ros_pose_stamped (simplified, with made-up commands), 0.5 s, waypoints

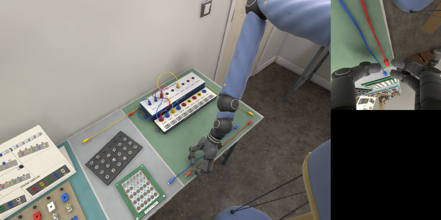R 458 -228 38, 35 44 -83, -53 82 22, 21, tips 0 -22 158, 15 21 160, -15 21 160. Base. Camera 494 119 921, 15 -60 -79, -98 -20 -4
pose: {position: {x: 0.4579, y: -0.2281, z: 0.0384}, orientation: {x: -0.240, y: 0.925, z: 0.179, w: 0.235}}
gripper: {position: 0.0207}
thumb: {thumb_x: 0.0000, thumb_y: -0.0220, thumb_z: 0.1584}
index: {index_x: 0.0152, index_y: 0.0214, index_z: 0.1597}
middle: {middle_x: -0.0152, middle_y: 0.0211, middle_z: 0.1600}
base: {forward: 0.0000, left: 0.0000, turn_left: 0.000}

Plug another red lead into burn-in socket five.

pose: {position: {x: 0.4849, y: -0.2013, z: 0.0085}, orientation: {x: -0.226, y: 0.926, z: 0.176, w: 0.245}}
gripper: {position: 0.0211}
thumb: {thumb_x: 0.0000, thumb_y: -0.0223, thumb_z: 0.1583}
index: {index_x: 0.0152, index_y: 0.0212, index_z: 0.1598}
middle: {middle_x: -0.0152, middle_y: 0.0212, middle_z: 0.1602}
